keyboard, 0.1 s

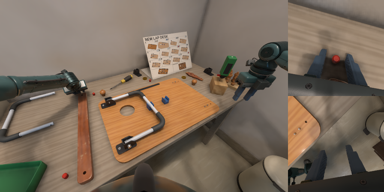R 449 339 393, 1 100 0, 100 -1 -2, 40. L -416 441 569, -33 76 56, 86 -1 51, 39. Base. Head 0 40. Camera 457, 0 64 77, 100 0 0

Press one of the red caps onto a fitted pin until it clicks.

L> x39
